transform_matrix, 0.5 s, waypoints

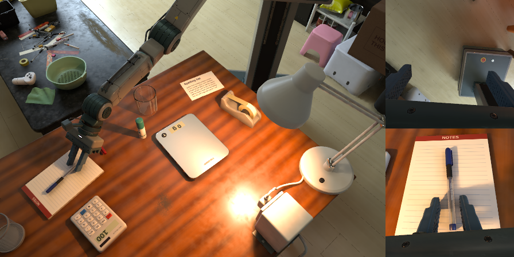R 800 -685 784, 65 -35 -68, -48 -87 -1, 28. L 450 378 1079, 0 0 -100, 0 -100 0, 110. Camera 1207 -254 1641, -57 -7 -82, -12 99 0
right matrix: 0.591 -0.484 0.645 0.800 -0.333 -0.875 -0.351 -0.685 0.735 -0.007 -0.678 0.784; gripper: 0.028
left matrix: 1.000 0.000 -0.002 0.450 0.000 -1.000 0.000 0.378 -0.002 0.000 -1.000 1.079; gripper: 0.110

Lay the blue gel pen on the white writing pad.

right matrix: 0.592 -0.485 0.644 0.782 -0.334 -0.875 -0.351 -0.676 0.733 -0.008 -0.680 0.855
left matrix: 1.000 0.000 -0.001 0.450 0.000 -1.000 0.000 0.378 -0.001 0.000 -1.000 1.079
